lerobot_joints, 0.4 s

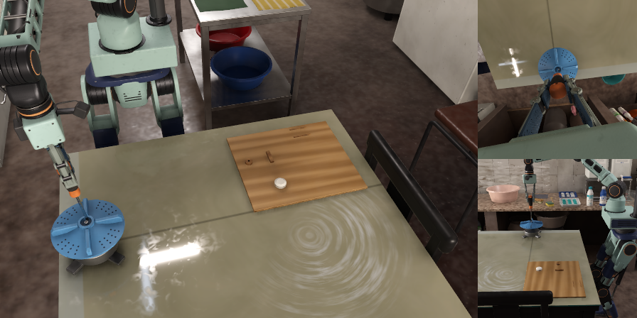R joints 31 48 29 60 -18 77 -104, 632 -163 292, 0 6 -100, 99 14 1, 31. Torso joints 404. Base. Camera 1370 12 1009, -68 20 -71, 26 96 2
{"j1.pos": 31.1, "j2.pos": 48.1, "j3.pos": 29.3, "j4.pos": 59.5, "j5.pos": -18.2, "j6.pos": 77.4, "j7.pos": -104.4, "grip.pos": 22, "t1.pos": 404.3, "forward.pos": 0.0, "left.pos": 0.0, "turn_left.pos": 0.0}

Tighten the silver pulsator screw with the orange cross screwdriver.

{"j1.pos": 32.9, "j2.pos": 51.4, "j3.pos": 36.7, "j4.pos": 56.2, "j5.pos": -25.5, "j6.pos": 82.2, "j7.pos": -142.4, "grip.pos": 0, "t1.pos": 404.3, "forward.pos": -0.1, "left.pos": -0.1, "turn_left.pos": 0.0}
